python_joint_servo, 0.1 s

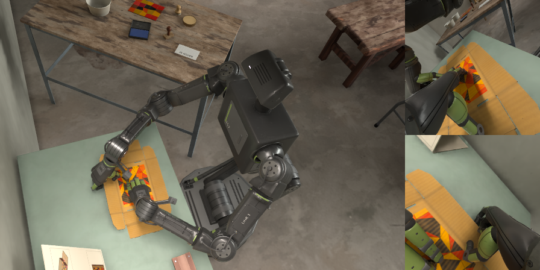R joints 57 11 -56 68 38 -77 30, 584 -34 2, -20 -4 -98, 95 26 -20, 27, tips 16 18 107, 16 76 108, 7 44 74, -10 40 66, -21 39 59. L joints 47 31 -53 88 82 -73 -51, 464 74 -4, 2 -2 -100, 2 100 -2, 96, tips 15 37 106, 21 -130 107, 4 -130 108, -13 -131 105, -31 -125 84. Torso joints 382. Base. Camera 601 602 1371, -29 -47 -83, -94 32 15
right.servo_j([0.997, 0.184, -0.980, 1.194, 0.660, -1.341, 0.524])
right.gripper.move(0.027)
right.move_thumb(0.016, 0.018, 0.107)
right.move_index(0.016, 0.076, 0.108)
right.move_middle(0.007, 0.044, 0.074)
right.move_ring(-0.010, 0.040, 0.066)
right.move_little(-0.021, 0.039, 0.059)
left.servo_j([0.824, 0.536, -0.924, 1.542, 1.425, -1.270, -0.886])
left.gripper.move(0.096)
left.move_thumb(0.015, 0.037, 0.106)
left.move_index(0.021, -0.130, 0.107)
left.move_middle(0.004, -0.130, 0.108)
left.move_ring(-0.013, -0.131, 0.105)
left.move_little(-0.031, -0.125, 0.084)
torso.move(0.382)
base.move(0.000, 0.000, 0.000)

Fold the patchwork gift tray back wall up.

right.servo_j([0.985, 0.193, -0.982, 1.222, 0.656, -1.352, 0.538])
right.move_index(0.017, 0.076, 0.108)
right.move_ring(-0.010, 0.040, 0.067)
left.servo_j([0.838, 0.519, -0.964, 1.516, 1.366, -1.292, -0.841])
left.move_thumb(0.015, 0.035, 0.106)
left.move_middle(-0.001, -0.110, 0.117)
left.move_little(-0.030, -0.125, 0.084)
